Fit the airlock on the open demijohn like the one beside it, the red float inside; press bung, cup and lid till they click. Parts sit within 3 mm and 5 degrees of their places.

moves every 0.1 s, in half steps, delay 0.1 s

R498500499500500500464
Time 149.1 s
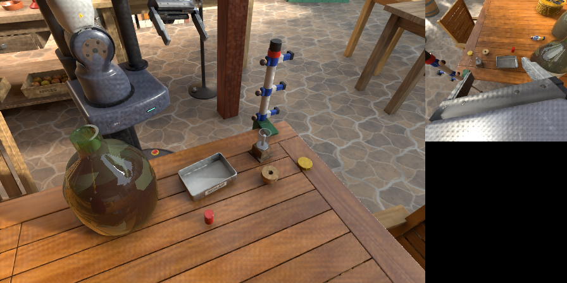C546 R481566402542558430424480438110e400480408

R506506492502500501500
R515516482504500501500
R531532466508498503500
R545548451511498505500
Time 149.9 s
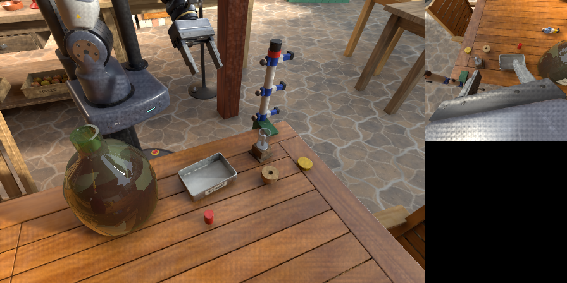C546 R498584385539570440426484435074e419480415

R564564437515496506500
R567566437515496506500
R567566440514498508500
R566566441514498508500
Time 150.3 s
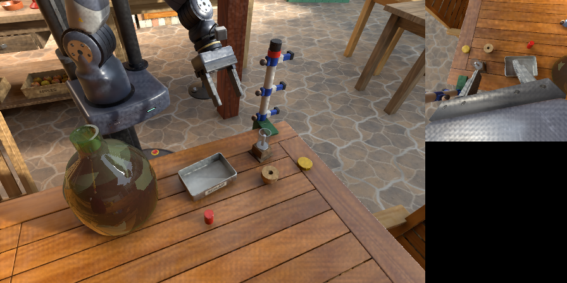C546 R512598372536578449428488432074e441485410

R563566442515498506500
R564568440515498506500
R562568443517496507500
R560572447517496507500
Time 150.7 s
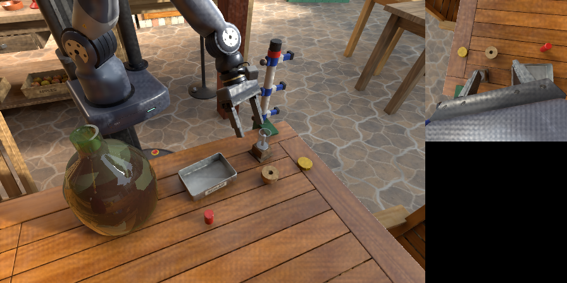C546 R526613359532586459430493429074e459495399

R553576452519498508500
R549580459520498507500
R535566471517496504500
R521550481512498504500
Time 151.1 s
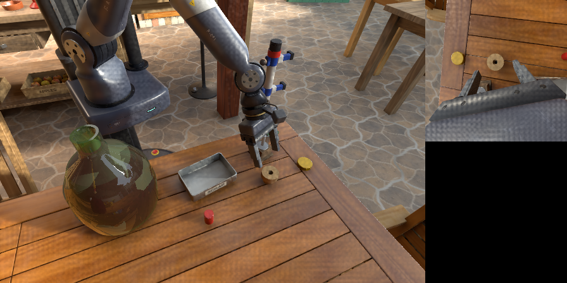C546 R537629350528592472431499428074e472509388

R511526491508498503500
R502510497
R497500500500500500500
R497498500
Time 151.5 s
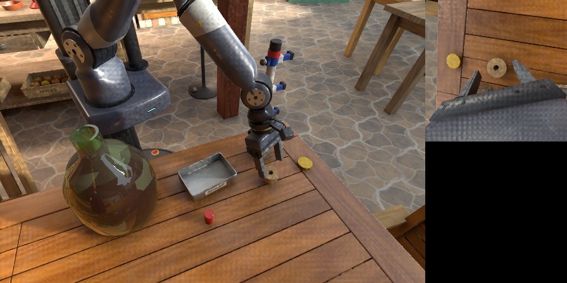C546 R538633348526593475431500427074e475513385

hold
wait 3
R497496500
hold
hold
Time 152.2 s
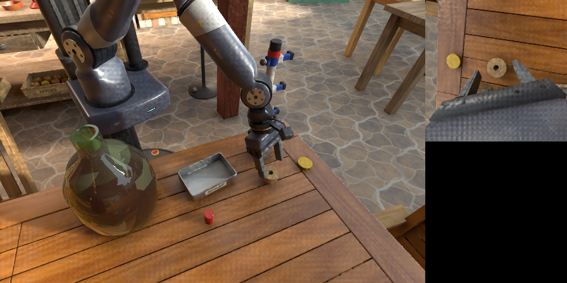C546 R538633348526593475431500427074e475513386

R497500500
R501512498
R505526496
R506532495
R506530495
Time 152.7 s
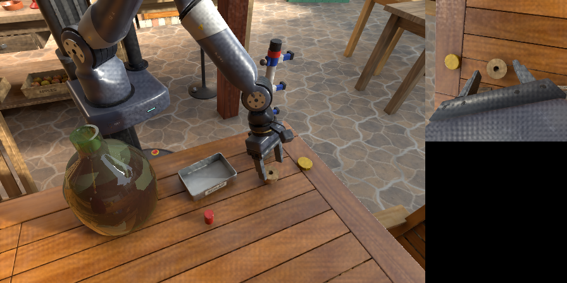C546 R539637348526593475431500427074e477516384

R505516496
R501506498
hold
hold
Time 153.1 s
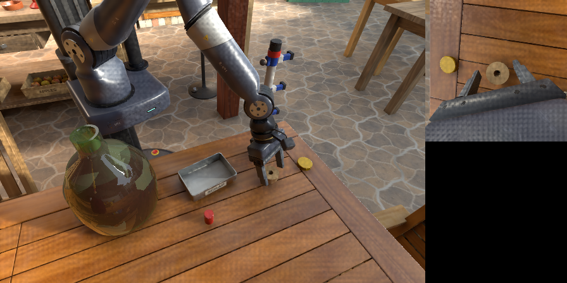C546 R541640347526593475431500427074e479519384

hold
R498502499500500500460
R498506499500500500460
R498506499500500500460
R498500499500500500460
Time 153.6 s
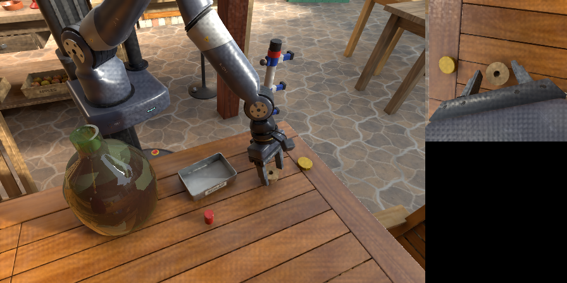C546 R541641347526593475431500427059e479519383

R497498500500500500460
R497498500500500500490
R497498500500500500490
R497494500500500500490
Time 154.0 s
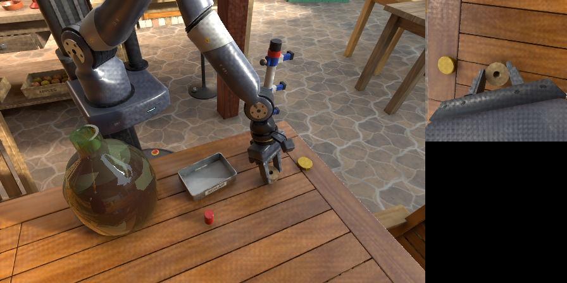C546 R541642347526593475431500427047e479519383

R496480499
R490462500501502498500
R468444497501506498500
R446432494500510500500
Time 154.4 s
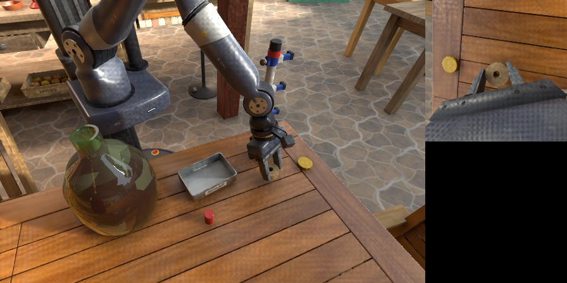C546 R538634347526593475430500429047e475513384

R425434491500514500500
R413438492500516500500
R408440492499518502500
R406438490499518502500
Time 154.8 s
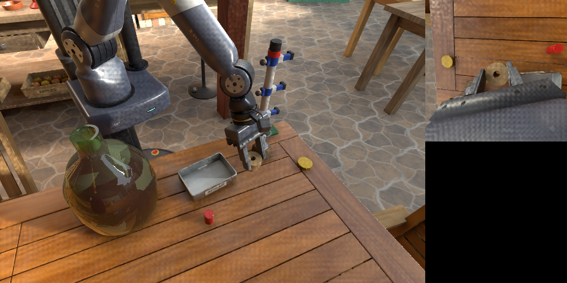C546 R520621345523593472422500437047e461500387

R406440490500518500500
R405438489500520500500
R406440490500522500500
R408440492499522502500
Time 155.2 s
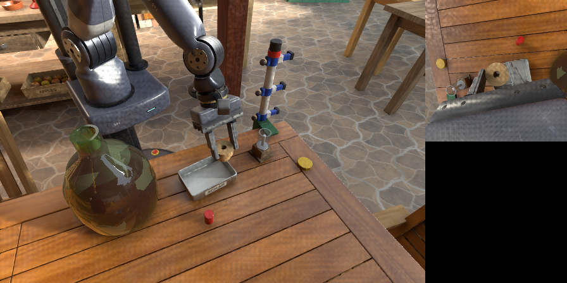C546 R500608343519593469414501449047e444489392

R406440490500524503500
R406440490502524501500
R406438490500526500500
R405438489499526502500
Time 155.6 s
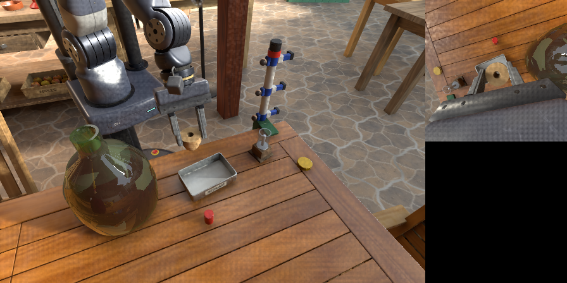C546 R480594341513593466406501466047e426482401

R405440489499528502500
R404440491500530500500
R408440492502530501500
R406438490500532503500
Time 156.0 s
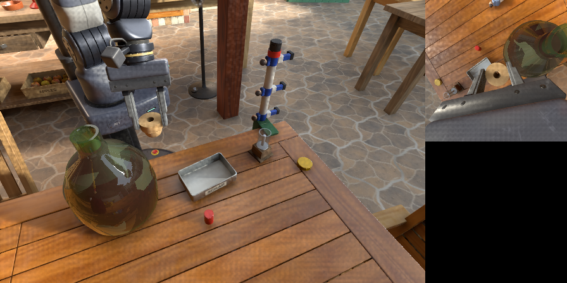C546 R460582340506593464401501487047e411480414

R411442491499532502500
R418446491500530500500
R440460492500522500500
R463476493500514503500
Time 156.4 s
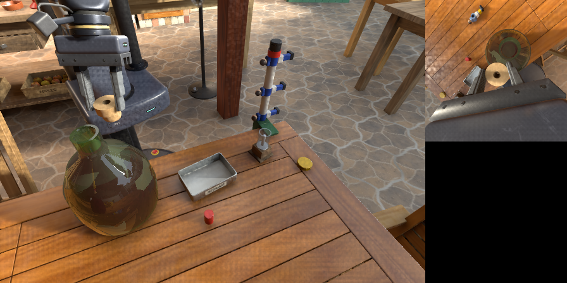C546 R443571339498593464400501508047e404481425

R481488496500508503500
R492494497
R497496498
R498498499
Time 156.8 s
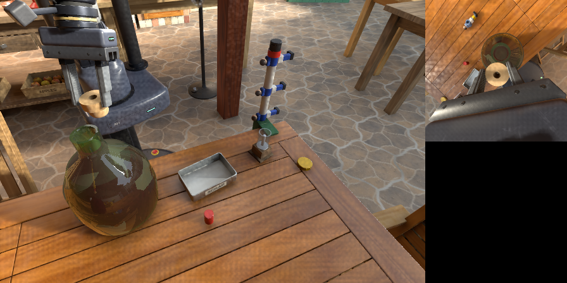C546 R440569338496593464401500511047e404481426

hold
hold
R498500499
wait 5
R501502498
hold
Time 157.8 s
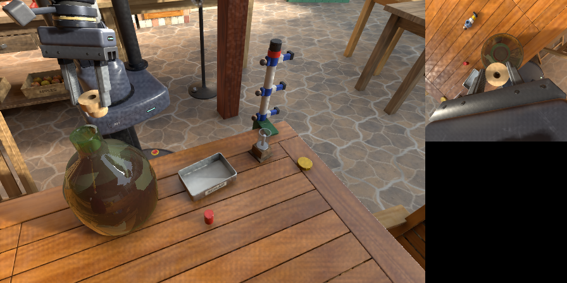C546 R440569338496593464401500511047e404481426

hold
hold
R492500487
R485502470
R478506455498502499500
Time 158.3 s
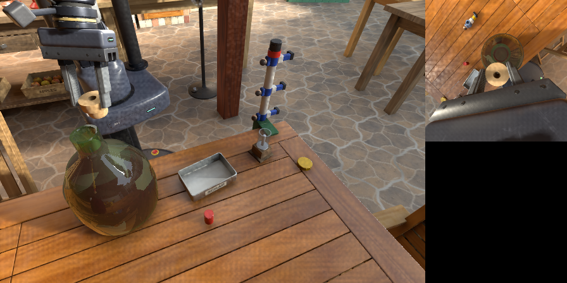C546 R439569336496593464401500511047e405480424

R475510448
R481518465
R492524484
R498524496
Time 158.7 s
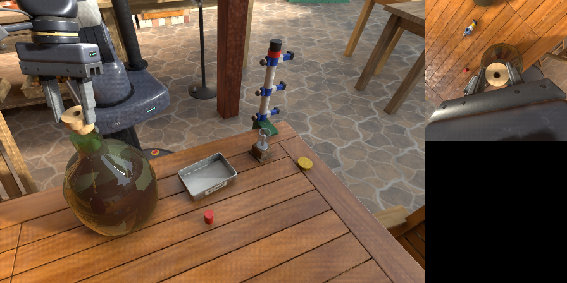C546 R435572328496593464401500512047e409480418

R500522500
R499522502
R500520500
R500512500
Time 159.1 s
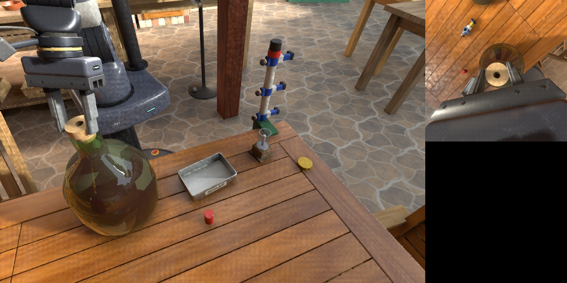C546 R435577328496593463401500512047e410480416

hold
hold
R500500500
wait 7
R500500500500500500510
R500500500500500500508
R501502498
hold
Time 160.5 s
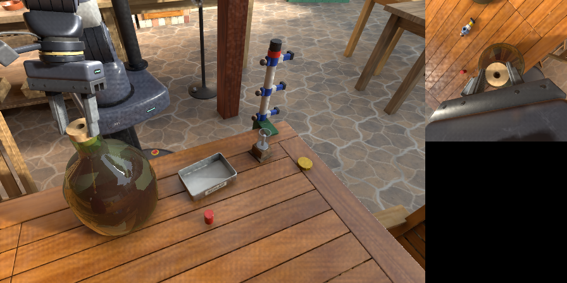C546 R435578328496593463401500512047e410480416

hold
hold
R500498500
R499488502
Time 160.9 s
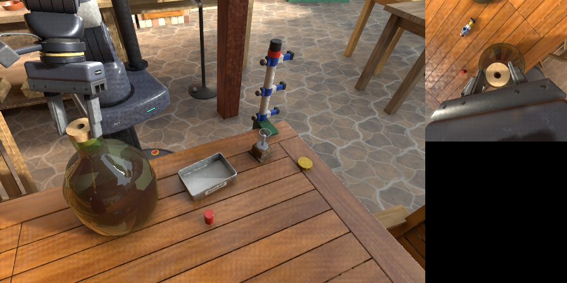C546 R435578328496593463401500512055e410480415

R499478502
R500476500
R500478500
R500488500
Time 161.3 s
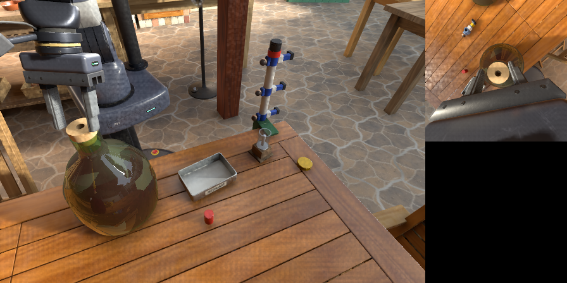C546 R435574328496593463401500512055e409480418

hold
hold
R498500499503500500473
R498502499
R498506499
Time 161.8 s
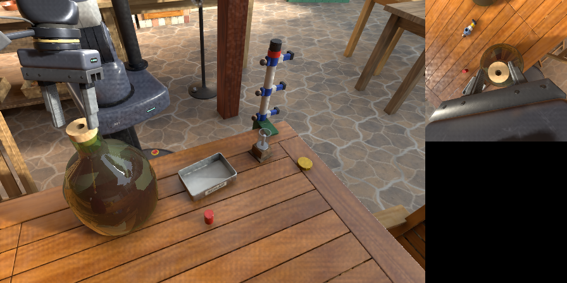C546 R435573328496593464401500512050e409480418

R498508499
R498516499
R498522499503498500500
R500532497506498499500
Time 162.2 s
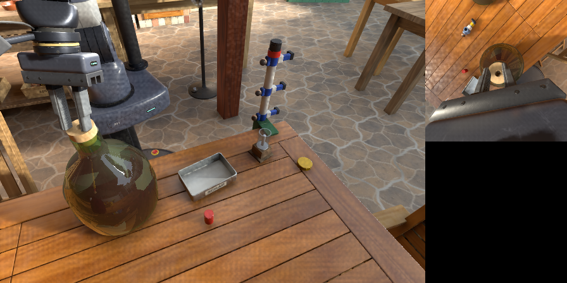C546 R435574327496593464401500512028e410480417

R500540497507500500500
R499542494
hold
R500528497503500500500
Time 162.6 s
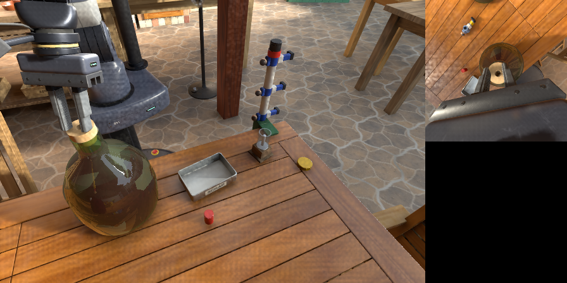C546 R435575327496594466401500511028e410479415

R500514500500500500500
R500508500497500500500
R500502500
R500502500
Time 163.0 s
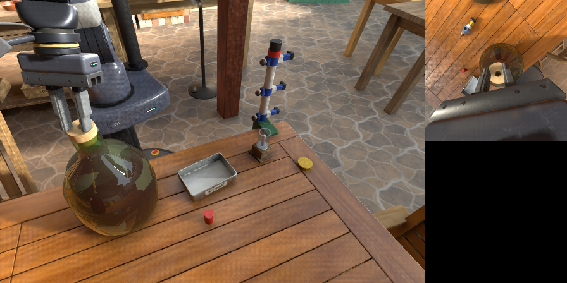C546 R435575327496593465401500511028e409480417

hold
hold
R500502500500500500534
R500500500
hold
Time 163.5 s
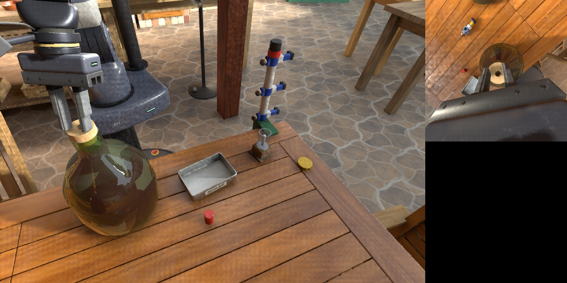C546 R435575328496593465401500511038e409480417

R500500500
hold
hold
hold
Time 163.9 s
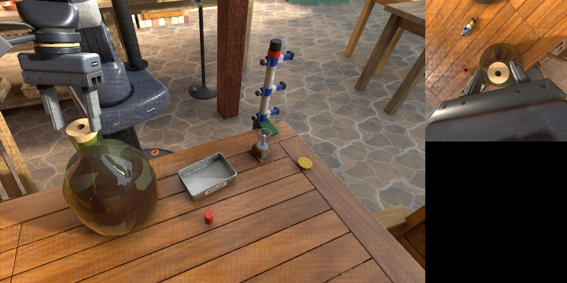C546 R435575328496593465401500511062e409480417

hold
R500494507
R502486521
R516482533497496498500
R541486539488488496500
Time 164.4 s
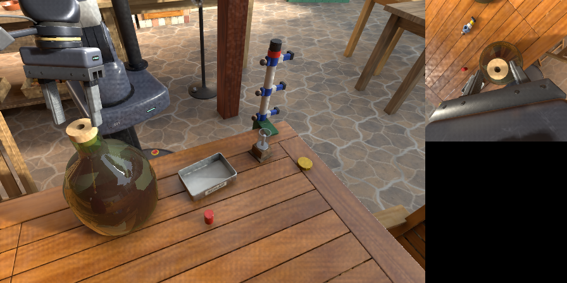C546 R436572332497593464400501510062e407480422

R567498537486478495500
R587514539489470495500
R598526542491466496500
R600530546492464497500
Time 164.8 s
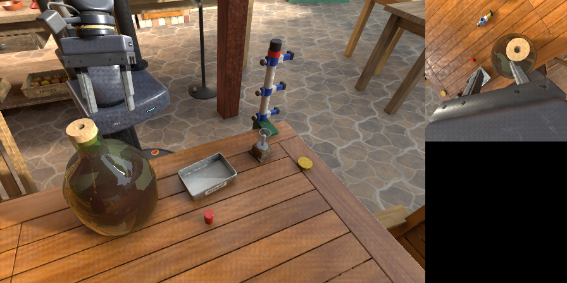C546 R454574340508589455401503489062e403480423

R599530548493464495500
R599530548495464497500
R599532548495466497500
R598534545495468497500
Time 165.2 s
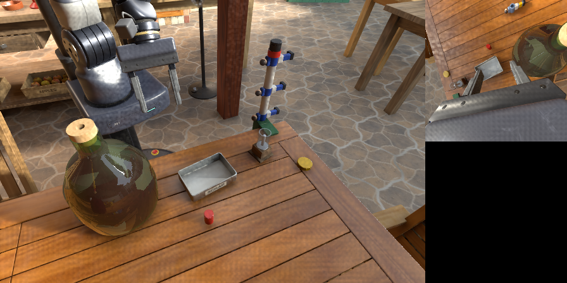C546 R475581351521587455407504464062e408480416

R600536546495468497500
R598538542493470495500
R596544541493472495500
R596548538493474495500
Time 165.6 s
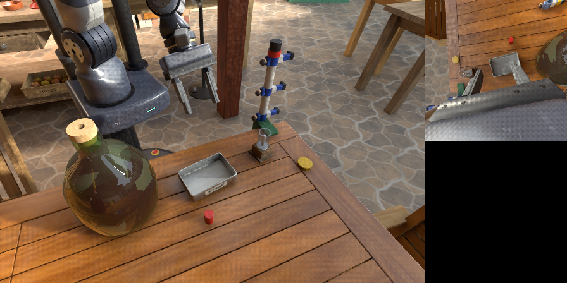C546 R497589360533584456417503444062e422481409

R594550537493476495500
R592554536493480495500
R591556535493482495500
R588556535493482495500
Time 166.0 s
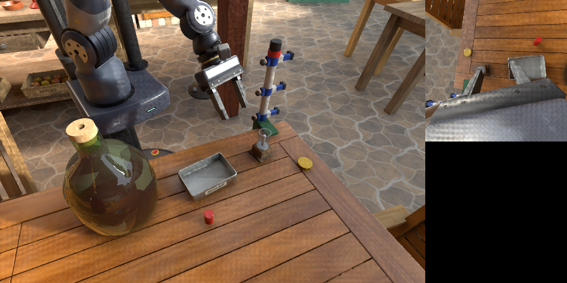C546 R517601368541581458427502432062e443486406

R586560534493482495500
R581566530493484495500
R567574520495488497500
R547584506497492498500
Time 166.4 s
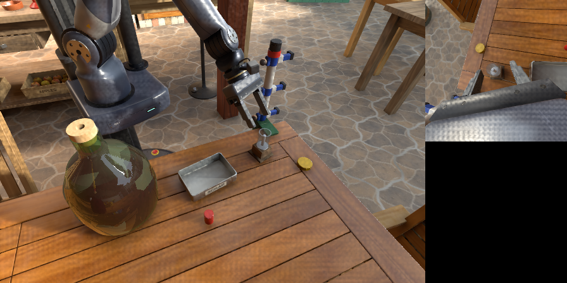C546 R534615374548578459435500424062e463497406

R527576497
R513556492
R505534493501500498500
hold
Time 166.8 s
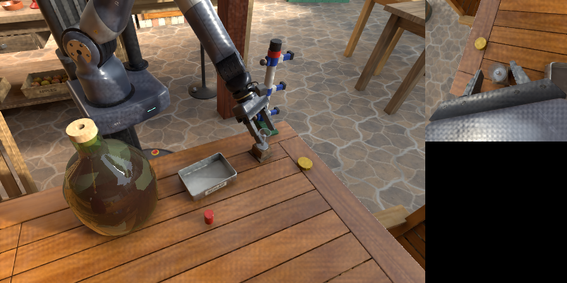C546 R538628373549578460437500423062e474506404

R498502499
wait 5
R497498500
hold
hold
hold
R496502499500500500460
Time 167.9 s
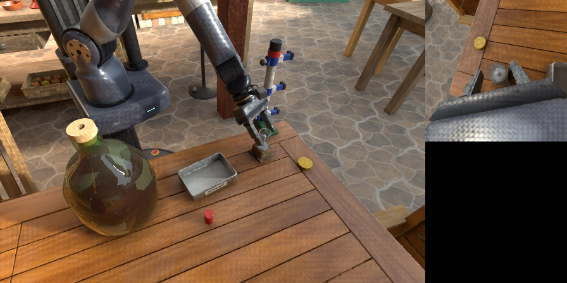C546 R538629373549578460437500423062e475507404

R496504499500500500460
R497504500500500500460
R497500500500500500460
R497498500500500500460
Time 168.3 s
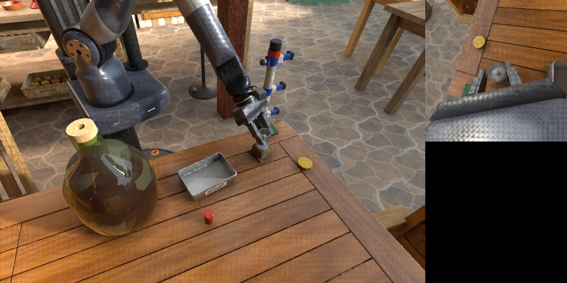C546 R538630373549578460436500423038e475507403

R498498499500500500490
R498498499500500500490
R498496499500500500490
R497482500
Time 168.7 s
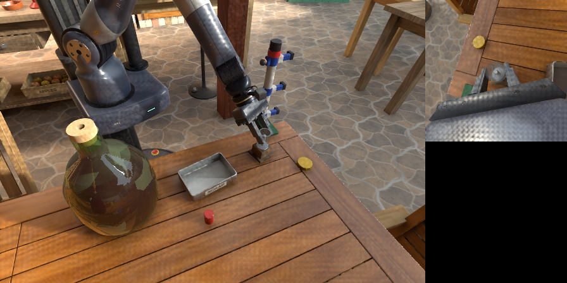C546 R538629373548578460437500423037e475507403

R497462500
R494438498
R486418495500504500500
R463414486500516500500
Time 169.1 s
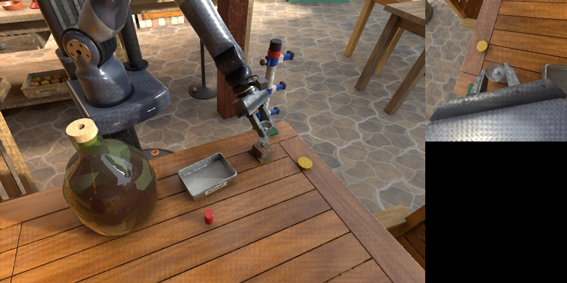C546 R537617373548578460436500423038e466499405

R440422477500526500500
R423432470500532500500
R414436466500534500500
R412440465500536500500
